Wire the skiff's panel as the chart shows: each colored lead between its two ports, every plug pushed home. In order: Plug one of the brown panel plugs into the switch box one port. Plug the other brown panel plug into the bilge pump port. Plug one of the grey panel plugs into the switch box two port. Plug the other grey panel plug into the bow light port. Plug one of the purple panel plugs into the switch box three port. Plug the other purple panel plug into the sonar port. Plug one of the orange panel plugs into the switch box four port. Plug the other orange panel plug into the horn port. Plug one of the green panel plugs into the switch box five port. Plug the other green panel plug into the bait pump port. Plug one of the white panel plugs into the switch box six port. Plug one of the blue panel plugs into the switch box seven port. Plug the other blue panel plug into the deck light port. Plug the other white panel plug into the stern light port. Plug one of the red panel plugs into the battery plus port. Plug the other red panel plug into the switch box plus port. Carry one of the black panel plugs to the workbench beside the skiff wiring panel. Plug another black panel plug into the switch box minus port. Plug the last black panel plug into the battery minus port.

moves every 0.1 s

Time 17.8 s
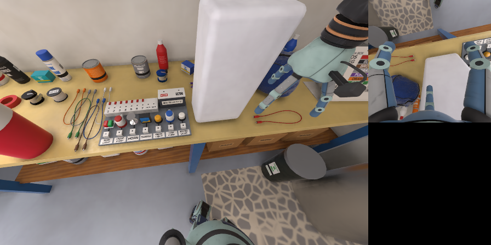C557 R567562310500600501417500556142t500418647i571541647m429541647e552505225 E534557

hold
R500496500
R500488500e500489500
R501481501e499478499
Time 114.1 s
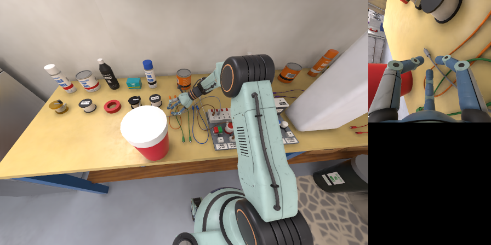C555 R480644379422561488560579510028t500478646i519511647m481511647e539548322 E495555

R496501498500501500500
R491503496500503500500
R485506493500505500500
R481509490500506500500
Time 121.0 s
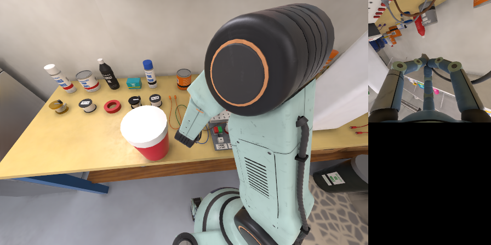C555 R534606361552510585447425540005t500484647i508500642m492500643e522519286 E495555

R529511474499525524500
R526514474499525524500
R523517473499526524500
R520518473500526524500
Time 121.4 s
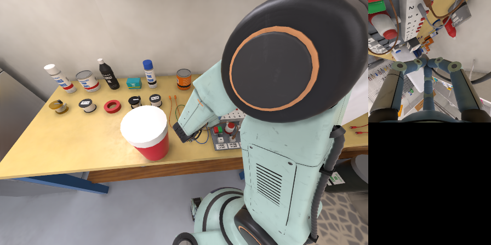C555 R546613348572532561494415552005t500484647i507500642m492500643e526516281 E495555

R516519474500526524500
R512520476500526523500
R508521478501526523500
R504521480502526523500
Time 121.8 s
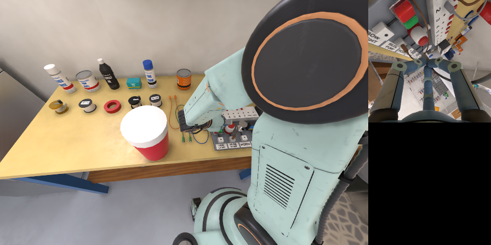C555 R551623337575557533542420543005t500484647i507500642m492500643e530513279 E495555

R501519482503526522500
R499518485503526521500
R497516489503524520500
R496514493503520517500
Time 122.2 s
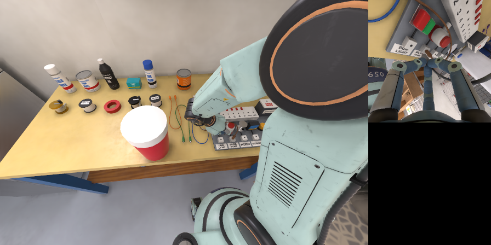C555 R550631330562577511575437518005t500484647i507500642m492500643e535512279 E495555

R497510495502515512500
R498506497501510507500
R499502499501504504500
hold
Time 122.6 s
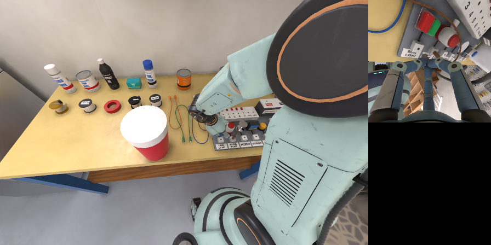C555 R549634329555583505583444507005t500484647i507500642m492500643e537512279 E495555

R500500500500500500500
hold
R500500500
hold
hold
